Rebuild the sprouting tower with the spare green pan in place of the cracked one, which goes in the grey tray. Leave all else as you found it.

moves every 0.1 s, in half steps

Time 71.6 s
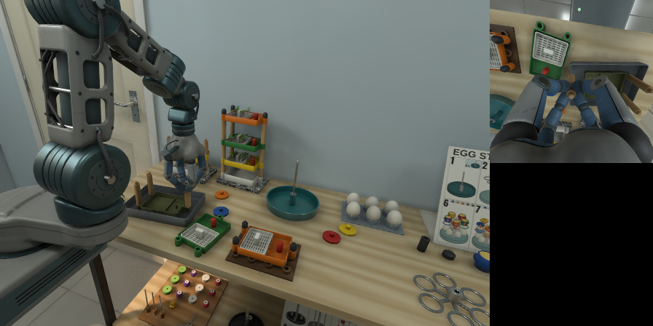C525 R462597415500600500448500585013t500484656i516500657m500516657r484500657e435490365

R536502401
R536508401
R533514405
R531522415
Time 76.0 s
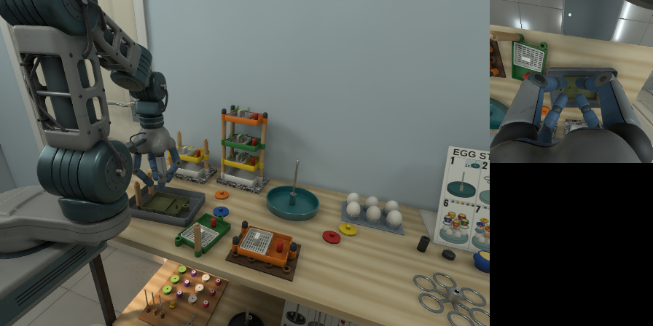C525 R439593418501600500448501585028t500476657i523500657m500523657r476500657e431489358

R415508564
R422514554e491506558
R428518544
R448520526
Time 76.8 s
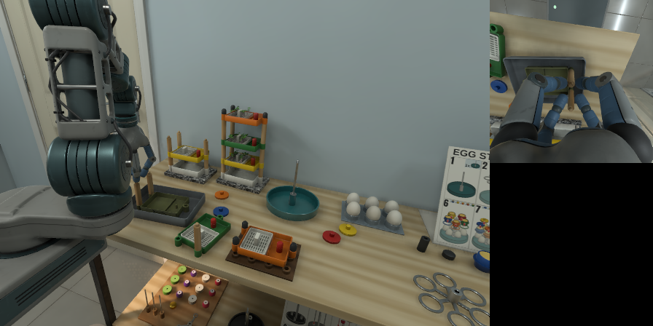C525 R418598433500600500448500585028t500477657i524500657m500523657r476500657e428491375

hold
R503512499
R503524499
R503532499
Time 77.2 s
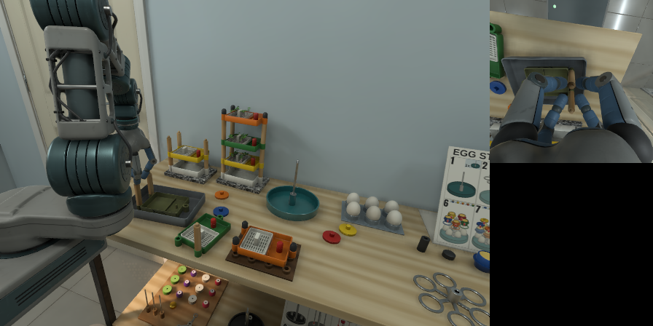C525 R418601433500600500448500585028t500477657i524500657m500523657r476500657e428491377

R502532501
R500528500
R500522500t500505500i495500500m500495500r505500500
R500514500t500511500i489500500m500489500r511500500
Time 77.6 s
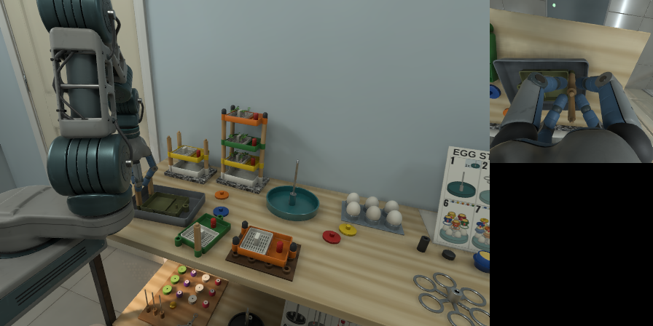C525 R418607433500600500448500585026t500477657i523500657m500523657r477500657e428492381

R500508500t500511500i489500500
R500504500t500502499i497500499m500498499r502500499
Rt500504497i493500496m500493496r506500496
Rt500507495i488500492m500487492r512500493
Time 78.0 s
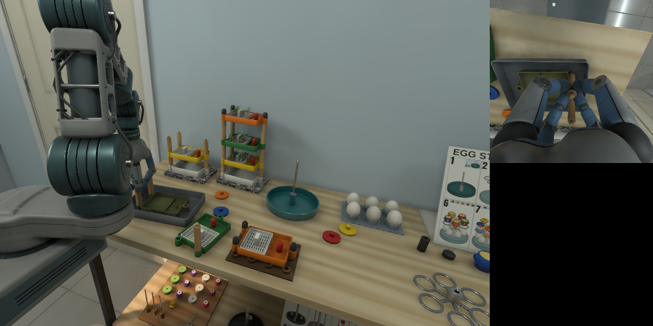C525 R418608433500600500448500585015t500484657i517500657m500518657r483500657e427492382

Rt500509495i486500492m500486492r513500493
R500498500t500508496i487500493
R500488500m500487493
R501476498
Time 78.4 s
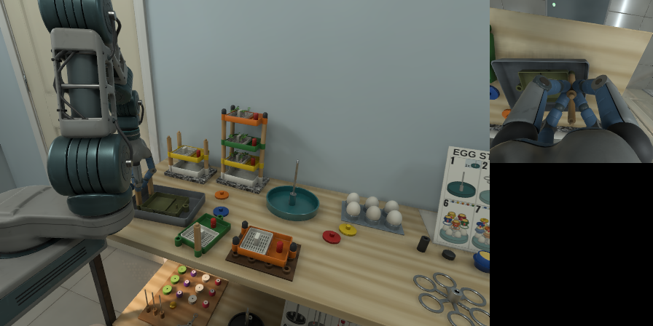C525 R418607433500600500448500585013t500485656i516500656m500516656r484500656e428492381

R504468498
R513466499
R535468494
R560472489
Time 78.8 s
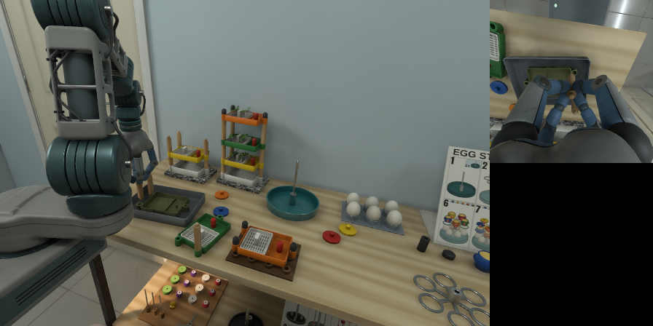C525 R422600432500600500448500585013t500485656i516500656m500516656r484500656e429491375

R585480484
R600488482
R607496482
R607500482501500498500
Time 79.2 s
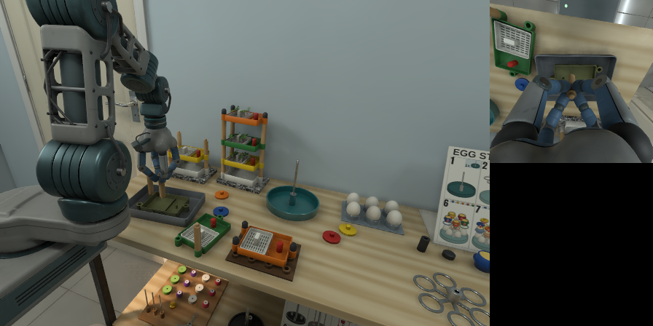C525 R442597429499600500448500585013t500485656i516500656m500516656r484500656e433491370

R609504480
R609508480
R607512479
R603514481e538518508
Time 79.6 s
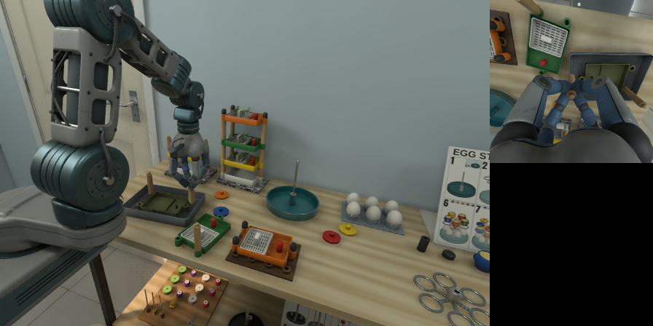C525 R466599424499600500448499585013t500485656i516500656m500516656r484500656e439492371

R596518484
R584524485
R559524490
R535520494
